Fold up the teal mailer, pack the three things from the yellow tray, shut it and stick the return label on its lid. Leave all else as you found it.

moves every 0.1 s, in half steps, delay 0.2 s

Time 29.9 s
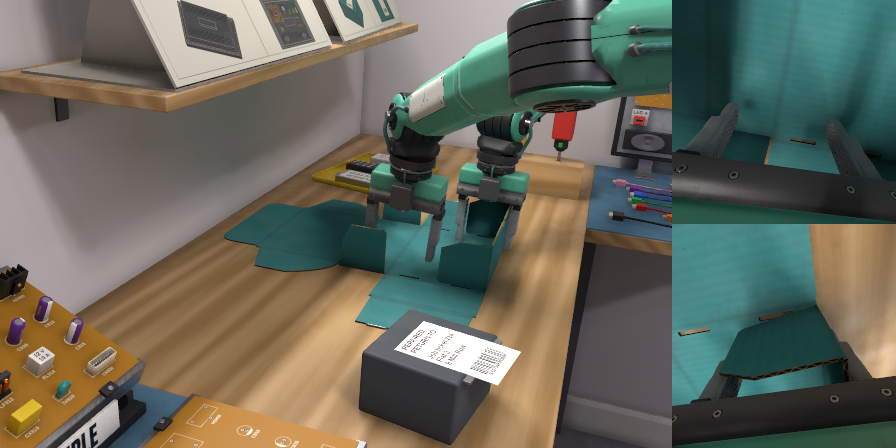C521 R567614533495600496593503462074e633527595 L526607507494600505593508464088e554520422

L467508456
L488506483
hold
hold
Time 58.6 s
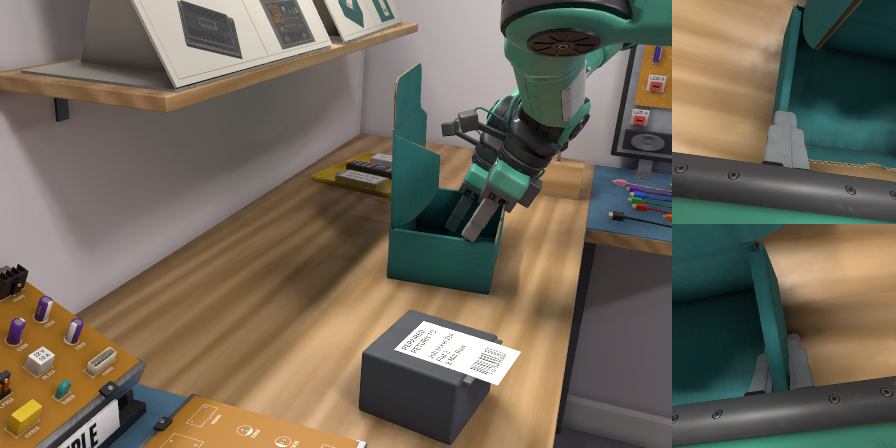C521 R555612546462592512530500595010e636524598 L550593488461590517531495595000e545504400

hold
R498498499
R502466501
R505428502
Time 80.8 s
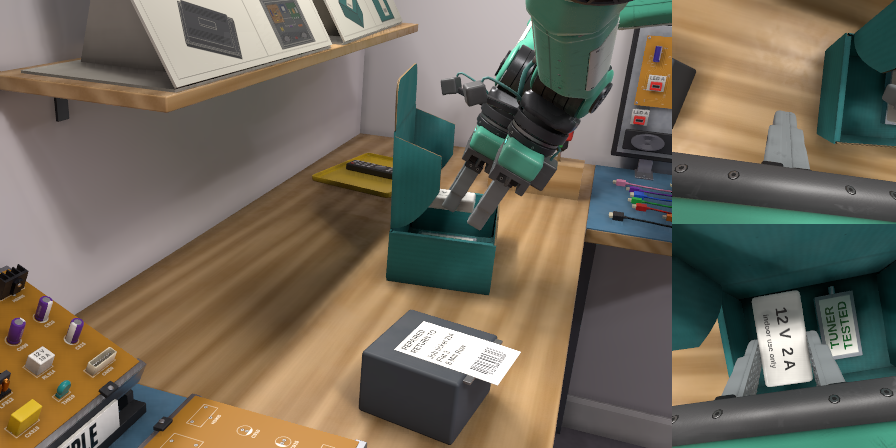C521 R546587505461591511525500597044e608518582 L547579465461591517531495595000e545491375

hold
hold
R503502499
R504502502
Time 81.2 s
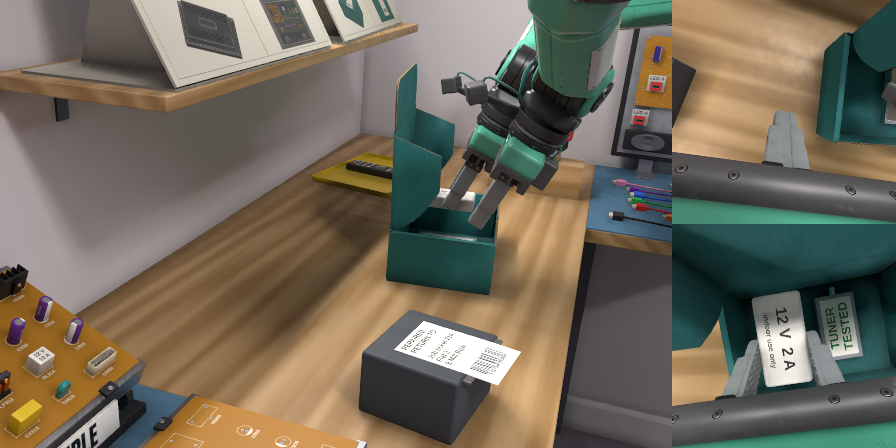C521 R546586506460591510525500597044e608518582 L547579465461591517531495595000e545491375

hold
hold
hold
R506544501
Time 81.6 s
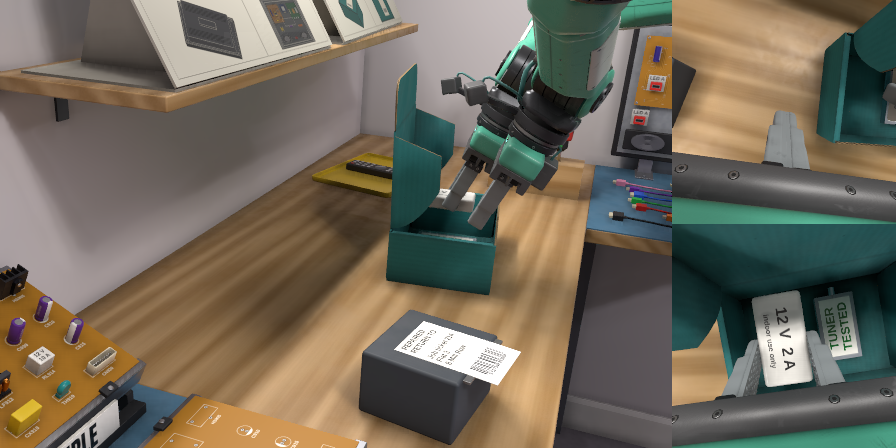C521 R546587506460591510525500597044e608518582 L547579465461591517531495595000e545491375

R511584501
R509598500
R504582500500500500500
R503564499
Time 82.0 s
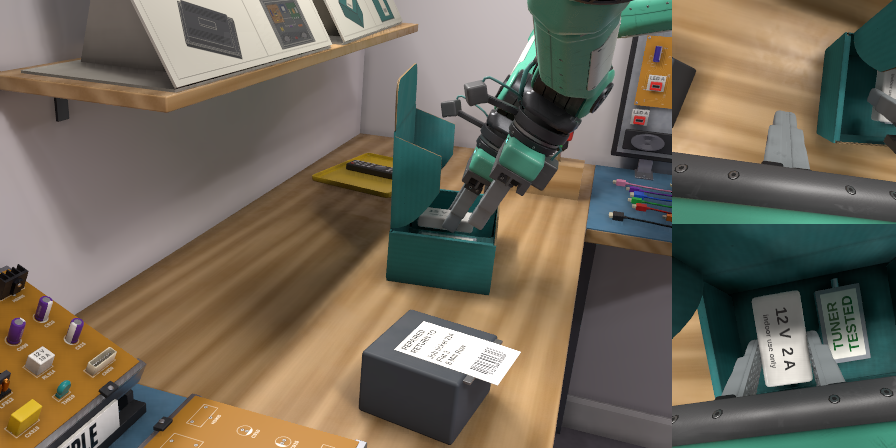C521 R547598506460591510525500597044e608523581 L547579465461591517531495595000e545491375

R503548499
R503534499
R503524499500500500510
R503512499
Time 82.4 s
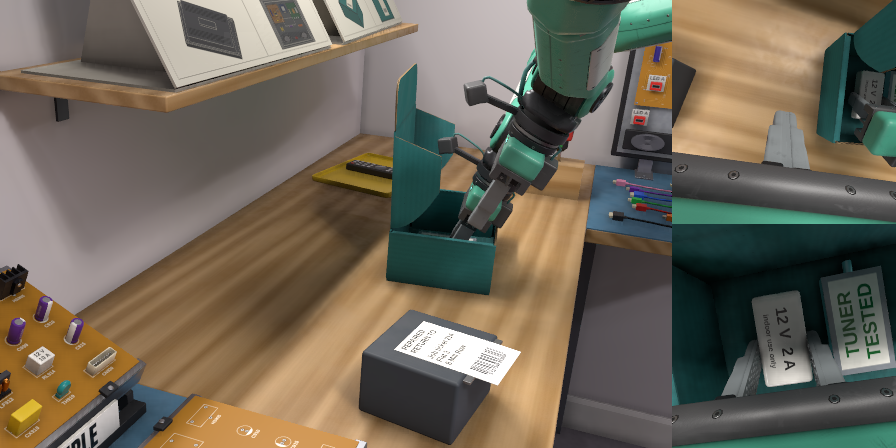C521 R547610506461591511526500597044e609530579 L547579465461591517531495595000e545491375

hold
hold
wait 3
R501472498
R501438498
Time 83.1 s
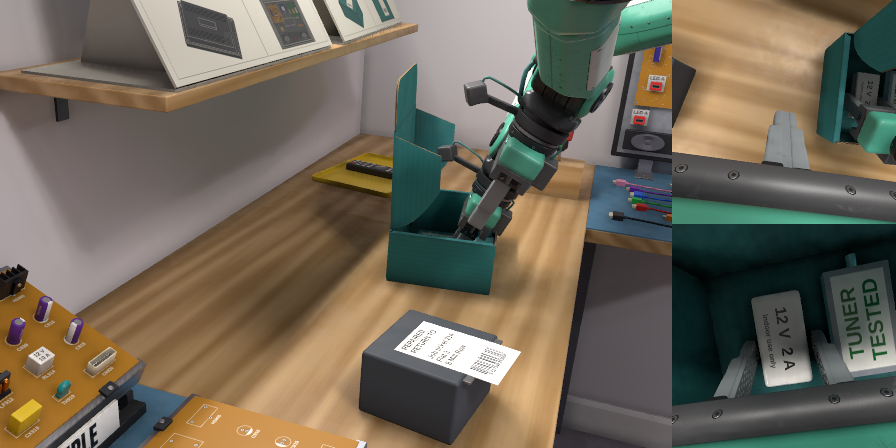C521 R547613506461591510526500597054e609532578 L547579465461591517531495595000e545491375

R501408498
R504400506
R515412540
R530436578
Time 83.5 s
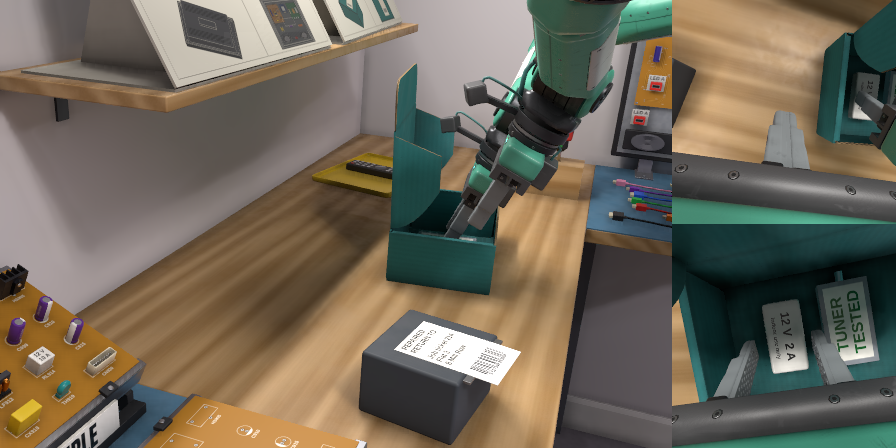C521 R547598506460591510525500597054e609526580 L547579465461591517531495595000e545491375

R541466607
R546488620
R548502625e620466564
R546506625e619464552
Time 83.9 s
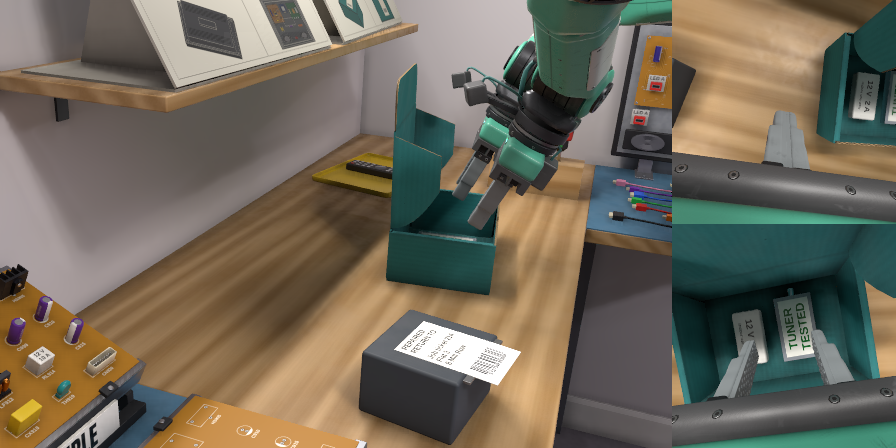C521 R554586524460591510525500597054e621516592 L547579465461591517531495595000e545491375

R541510627
R532516627
R514522627501504498500
R491526626501508498500
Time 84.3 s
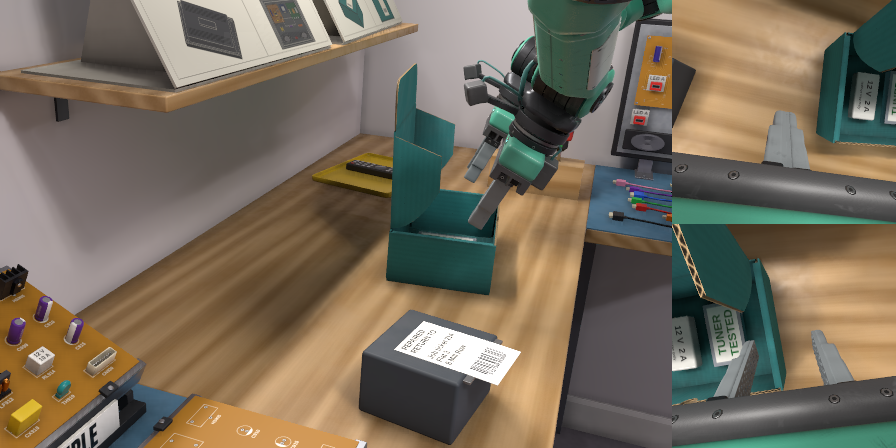C521 R562588551460591510525500597054e647510603 L547579465461591517531495595000e545491375

R465526620502514501500
R447524616502518501500
R437522614500520500500
R434522611500520500500e453504492
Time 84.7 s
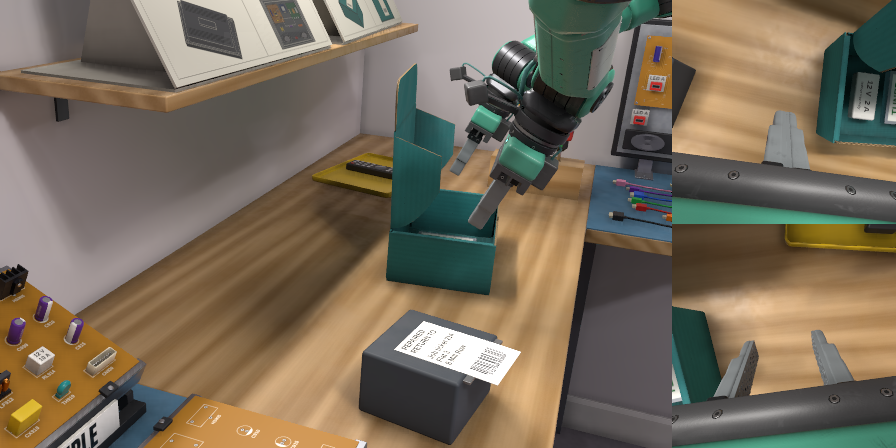C521 R559593577461591513532500595054e659508606 L547579465461591517531495595000e545491375

R432522610502520501500e440506488
R429520608502520501500
R429522608502520501500
R429522608502520501500
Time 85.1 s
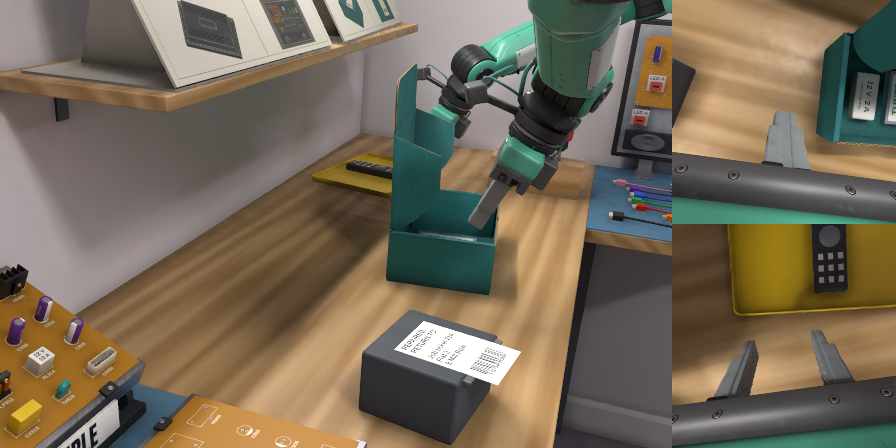C521 R544598601464591518545500589054e650510604 L547579465461591517531495595000e545491375

R427522607502514501500
R434520597
R457512560502502501500
hold
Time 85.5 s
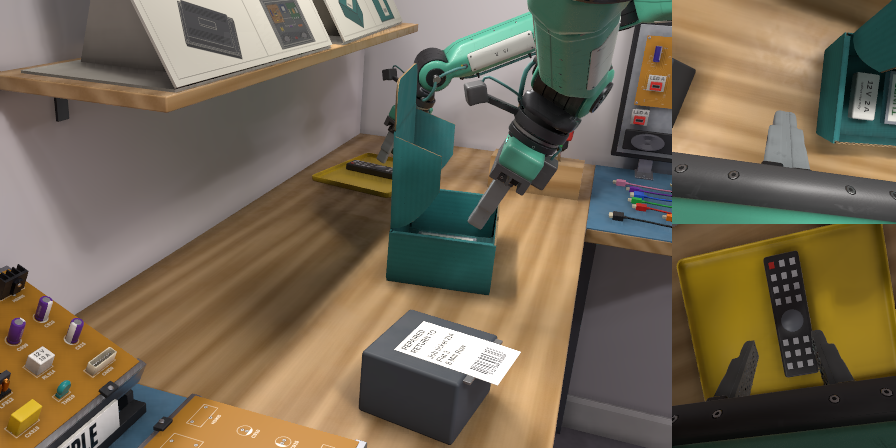C521 R529603625466592522555500583054e635515599 L547579465461591517531495595000e545491375

hold
hold
hold
hold
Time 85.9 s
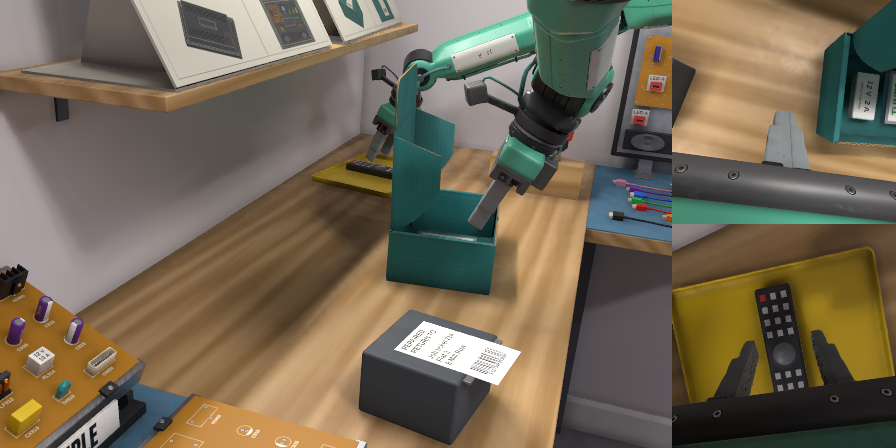C521 R526603630466591523556500583054e628518595 L547579465461591517531495595000e545491375

R500500496
R500498496
R500498496
hold
